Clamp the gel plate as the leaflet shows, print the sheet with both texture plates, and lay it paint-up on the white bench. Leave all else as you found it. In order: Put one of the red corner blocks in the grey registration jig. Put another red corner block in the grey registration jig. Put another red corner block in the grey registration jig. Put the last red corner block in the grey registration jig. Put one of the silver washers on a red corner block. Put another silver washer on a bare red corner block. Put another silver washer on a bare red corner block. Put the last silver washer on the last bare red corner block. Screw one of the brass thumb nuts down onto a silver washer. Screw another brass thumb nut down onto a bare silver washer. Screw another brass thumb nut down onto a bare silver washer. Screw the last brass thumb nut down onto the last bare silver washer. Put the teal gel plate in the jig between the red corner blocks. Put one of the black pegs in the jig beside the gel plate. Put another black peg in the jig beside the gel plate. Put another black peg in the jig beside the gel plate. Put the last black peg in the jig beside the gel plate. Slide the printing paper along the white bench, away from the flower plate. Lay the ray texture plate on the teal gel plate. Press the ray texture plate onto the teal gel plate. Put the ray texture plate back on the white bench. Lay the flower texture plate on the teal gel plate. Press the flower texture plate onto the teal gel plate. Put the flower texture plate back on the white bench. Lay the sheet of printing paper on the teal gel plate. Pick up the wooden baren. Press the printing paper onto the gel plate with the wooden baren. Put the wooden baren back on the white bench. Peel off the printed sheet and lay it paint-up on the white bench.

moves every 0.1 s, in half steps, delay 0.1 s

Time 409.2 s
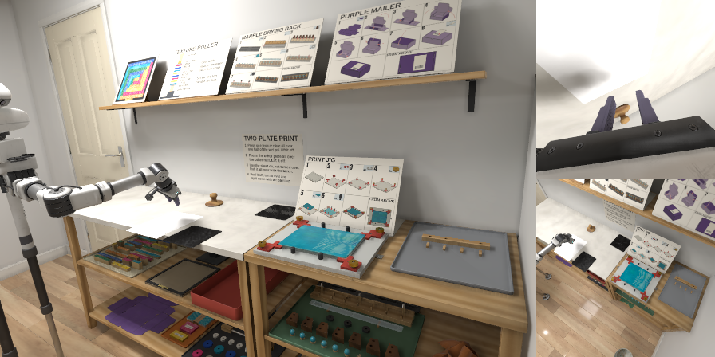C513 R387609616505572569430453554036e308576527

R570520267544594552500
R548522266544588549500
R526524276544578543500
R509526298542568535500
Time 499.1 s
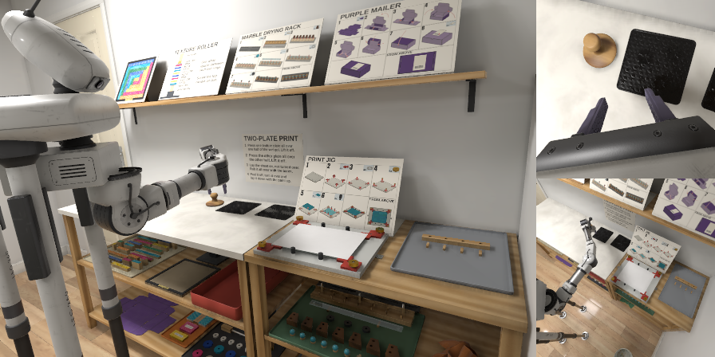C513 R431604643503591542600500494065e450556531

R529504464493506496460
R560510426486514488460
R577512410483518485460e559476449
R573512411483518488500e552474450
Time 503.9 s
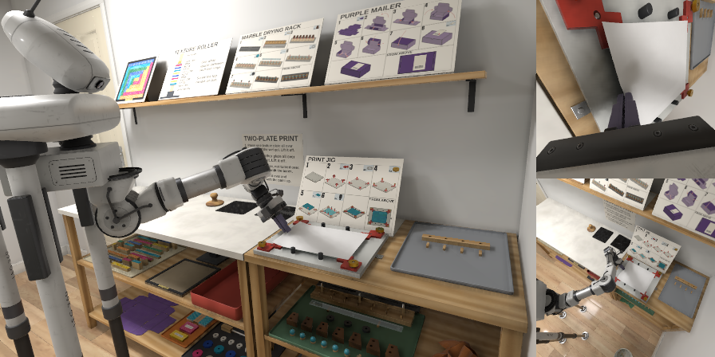C513 R511616545557573463561432460001e484541483

R522436485500500503500e496460473
R530438482507500510500
R532440481508500512500
R534442478508500514500
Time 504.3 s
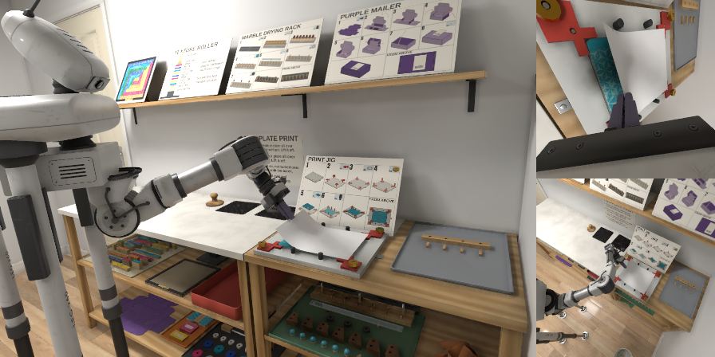C513 R517603541552579466566438457001e484534475

R536442477508500514500
R537442475510500513500e498474458
R537444475508500512500e498480460
R539446474508500512500e505502459
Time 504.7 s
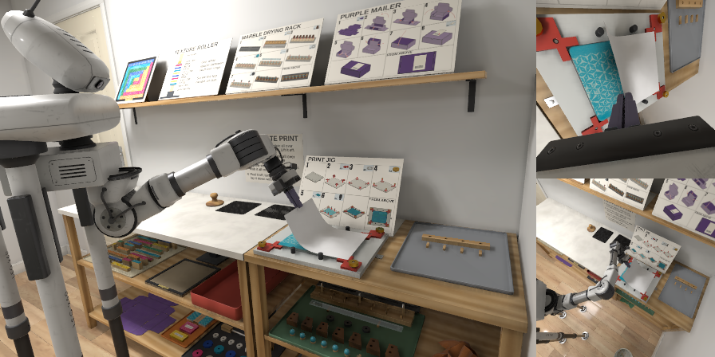C513 R525591536544585471571448453001e484529465

R540448473508500512500e508512462
R543448473507502510500e502500470
R543448473505502509500
R543448473503500506500
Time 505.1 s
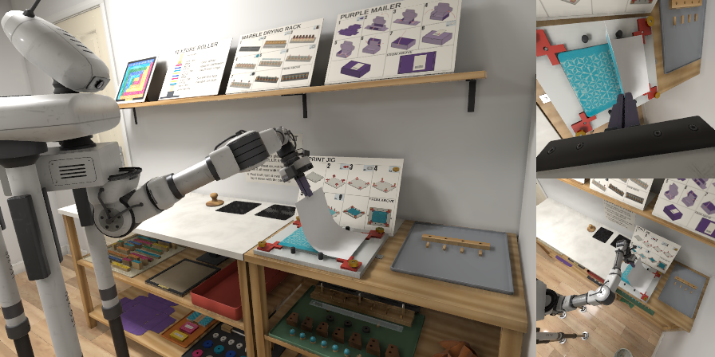C513 R533581531537589475575455451001e484529458

R544450471501500504500
R546450470501500501500
R547450469
R547452469499500499500e492482497
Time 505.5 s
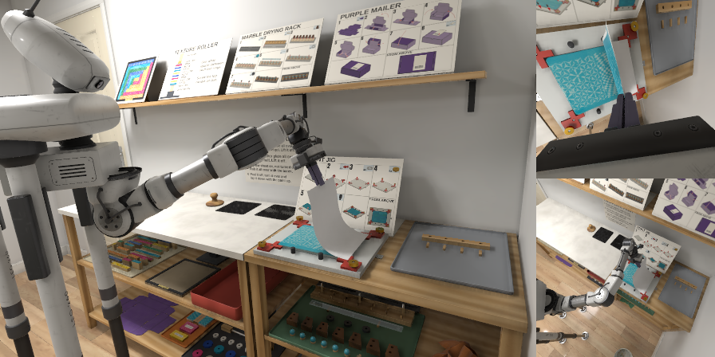C513 R544569523536590476576457450001e483527456

R547454469e491482503
R547452469500500500500
R546450470501500501500
R542448474504500504500
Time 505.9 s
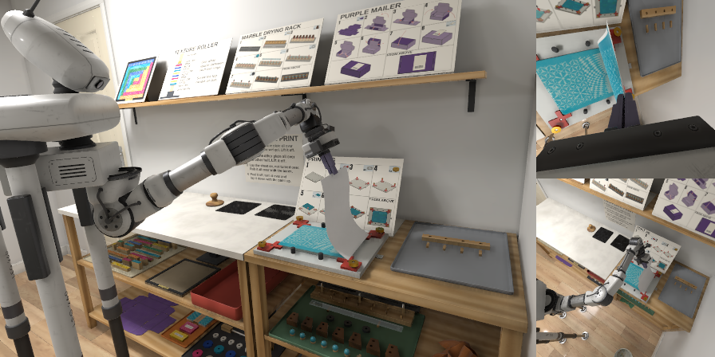C513 R552560518535591477576458450001e482524458

R536444477504500507500
R523438484505500511500
R513436493510500513500
R504458499507500510500
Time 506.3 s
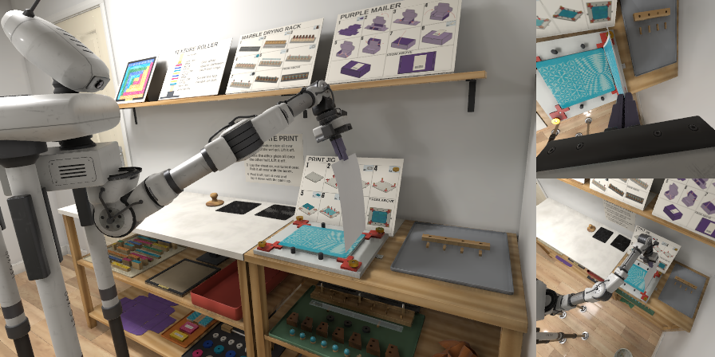C513 R558547514528594482579467448001e481522466

hold
hold
hold
hold
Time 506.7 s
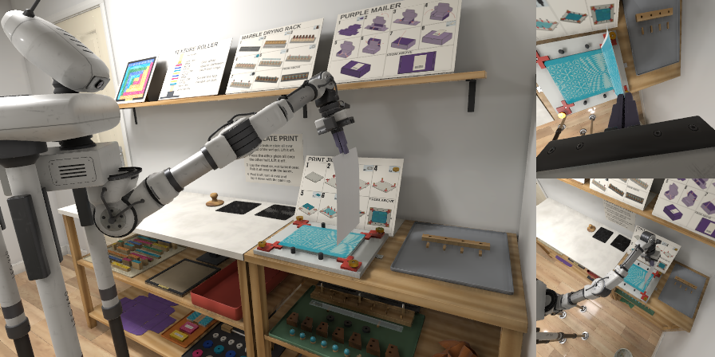C513 R558545514526595482580469448001e480522468

hold
R500500500
hold
hold
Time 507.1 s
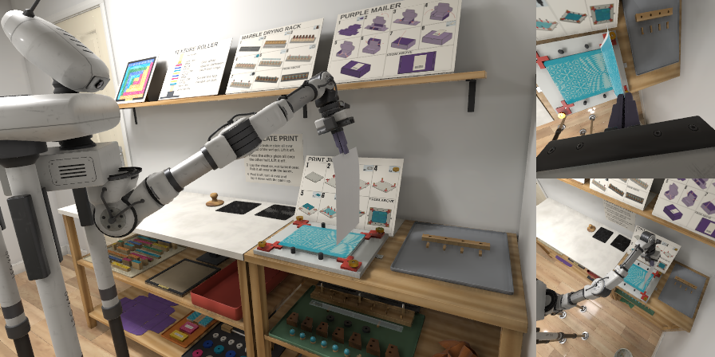C513 R558545514526595482580469448001e480522468

hold
hold
hold
R461502526504500504500e496490484
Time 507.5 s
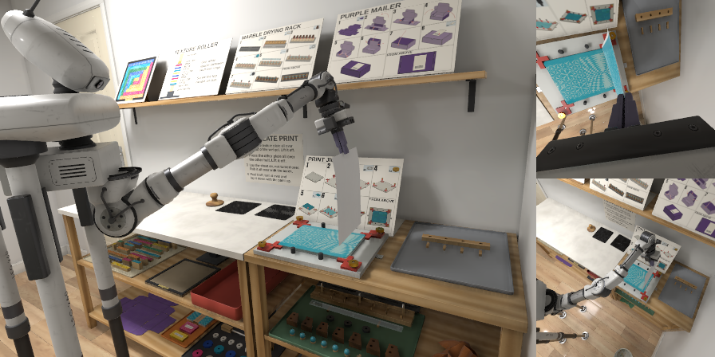C513 R558545514526595482580469448001e480522468

R422502552507500507500e495484477
R404502564505500509500e495486483
R404502564505500509500
R404504564507500510500
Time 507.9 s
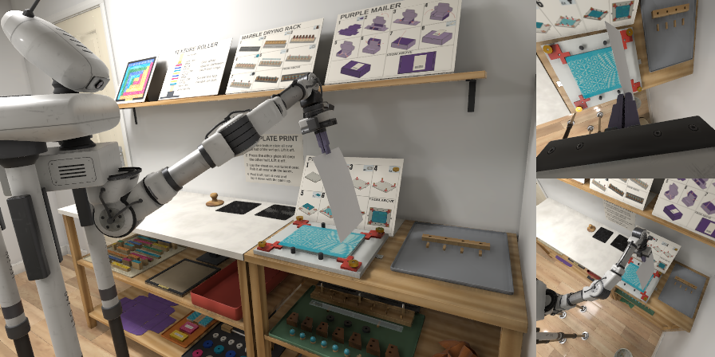C513 R540546526521597486581475447001e479519464

R405504563507502510500
R404504564507502510500e495496513
R402504566507500510500e494494517
R404502564507500510500e495496521
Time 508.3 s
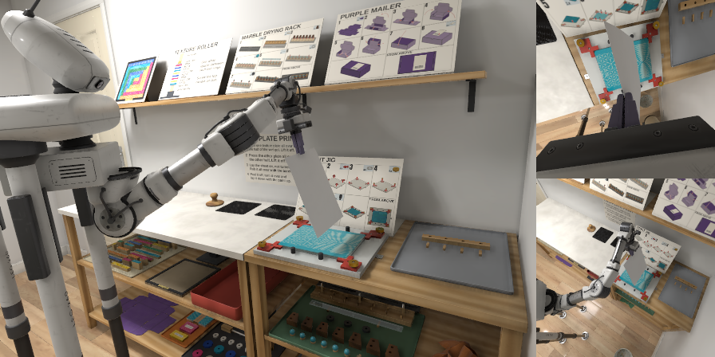C513 R519547540515598490582482446001e479519466

R405504563507500510500e497500525
R407506564505500511500e495502532
R407504564505500511500e494502537
R404504564507500510500e494502537
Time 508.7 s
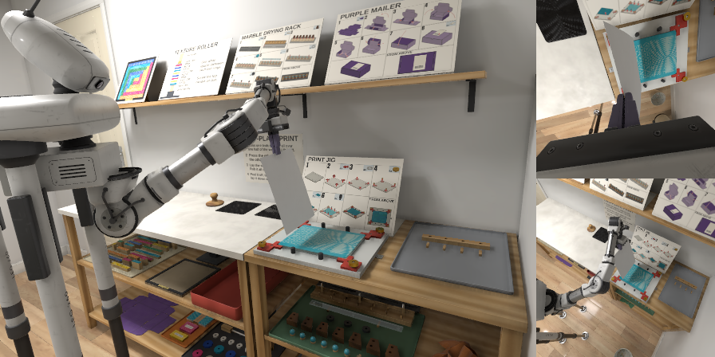C513 R499547553508600494583490445001e477518472

R405504563507500510500e492504535
R405504563507500510500e489502541
R405502563507500510500e488502545
R405502563507500510500e486504546
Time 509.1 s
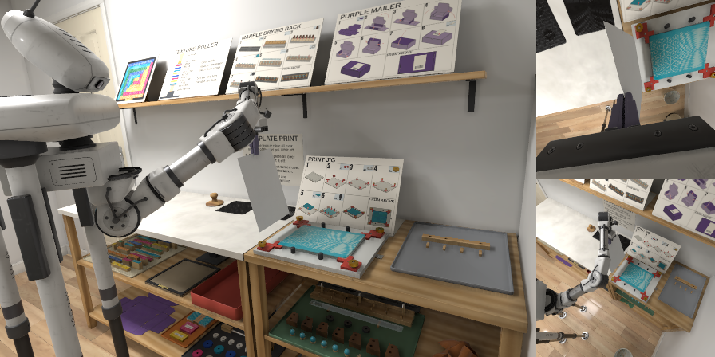C513 R479548566501600499583498444001e475519481

R407504564507500510500e483504549
R405504563507500510500e480504552
R405504563507500510500e478506552
R405504563507500510500e475506555
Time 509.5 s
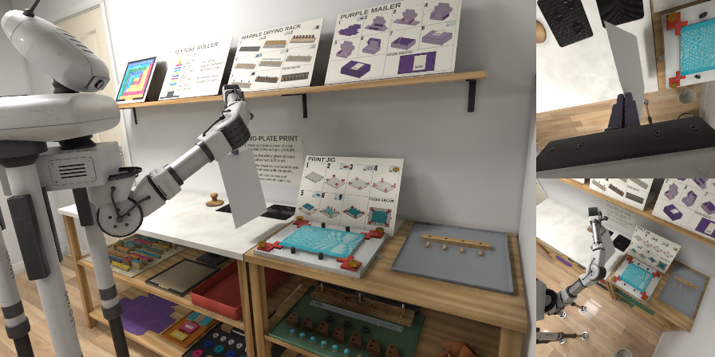C513 R456549582493600504583508445001e471520492

R408504563505500509500e470506556
R408504563505500509500e468506556
R405504563507500510500e465508556
R405504563507500510500e460512560
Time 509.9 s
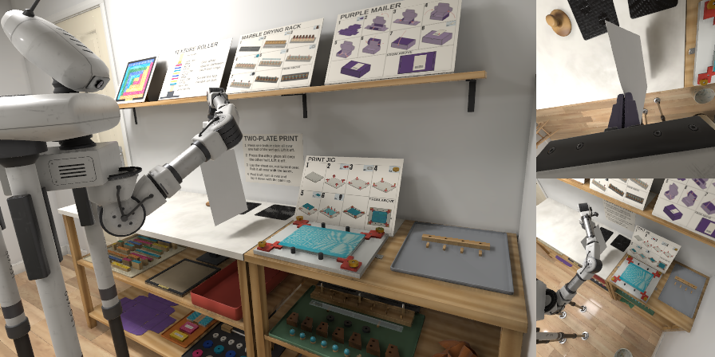C513 R436550595487599508582515445001e464521505

R412504559507500507500e463526560
R444502537506500506500e479524539
Re495510513
hold
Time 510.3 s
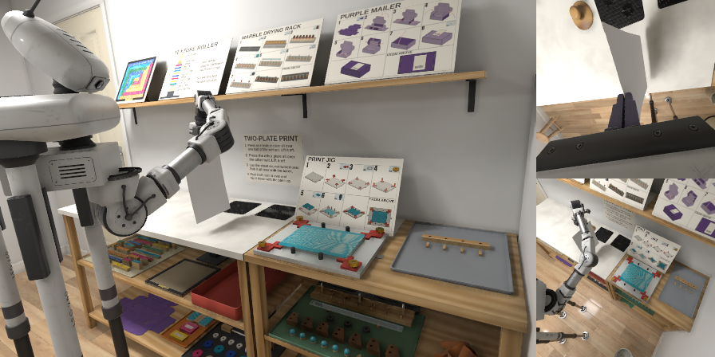C513 R426550601483598510581520445001e458525513

hold
R463508527503500503500
R430520548505500509500
R443550535508500512500
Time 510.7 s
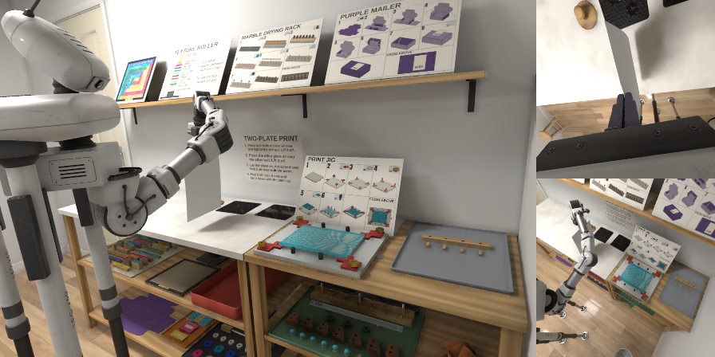C513 R419552606481597512581523446001e455526518

R486574508511500514500
R532574481511500514500e572550454
R556558463508500514500
R566548453507500513500
